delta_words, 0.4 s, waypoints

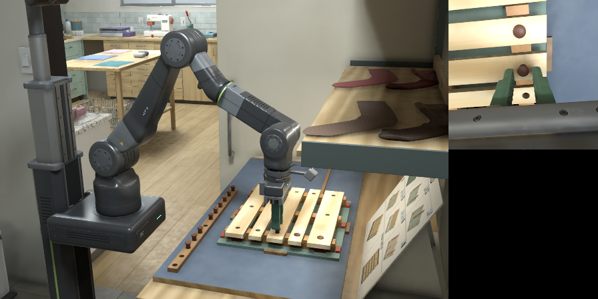R 128 601 1249, 0 100 0, -30 0 -95, 24. Base. Camera 685, -1 30 95, 100 2 0

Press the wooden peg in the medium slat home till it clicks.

R right 0 close 24 B500500500
